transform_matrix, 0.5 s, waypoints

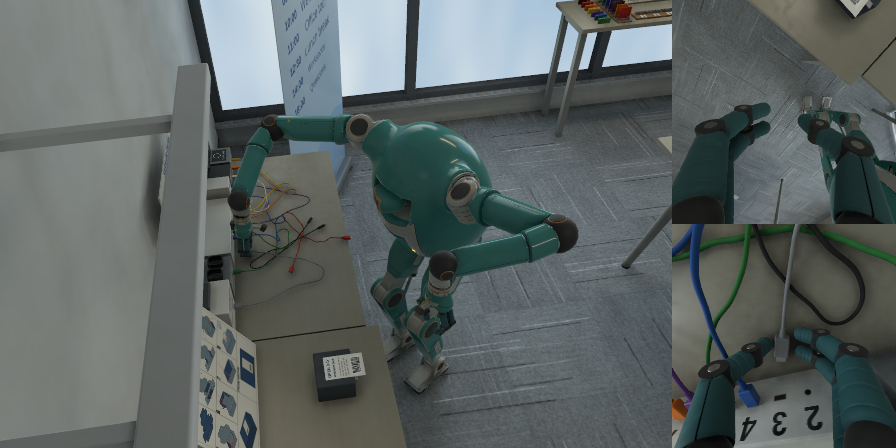R 504 -365 767, 1 -1 -100, 70 71 -1, 24, tips 0 -22 146, 12 19 147, -12 20 147. L 360 405 985, 1 -5 -100, 1 -100 5, 30, tips 0 24 145, 12 -23 146, -12 -23 146. Base. Camera 1141 1067 2312, -43 -59 -69, -78 62 -5
right matrix: -0.715 0.699 0.005 0.504 0.699 0.715 -0.015 -0.365 -0.014 -0.007 -1.000 0.767; gripper: 0.024; thumb: 0.000 -0.022 0.146; index: 0.012 0.019 0.147; middle: -0.012 0.020 0.147
left matrix: 1.000 0.006 0.007 0.360 0.007 -0.999 -0.051 0.405 0.006 0.051 -0.999 0.985; gripper: 0.030; thumb: 0.000 0.024 0.145; index: 0.012 -0.023 0.146; middle: -0.012 -0.023 0.146
base: 0.000 0.000 0.000

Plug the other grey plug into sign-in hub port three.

right matrix: -0.714 0.700 0.003 0.503 0.700 0.714 -0.018 -0.366 -0.015 -0.011 -1.000 0.764; gripper: 0.007; thumb: 0.000 -0.011 0.146; index: 0.012 0.012 0.147; middle: -0.012 0.011 0.147
left matrix: 1.000 0.006 0.007 0.361 0.007 -0.999 -0.051 0.405 0.006 0.051 -0.999 0.986; middle: -0.012 -0.024 0.146
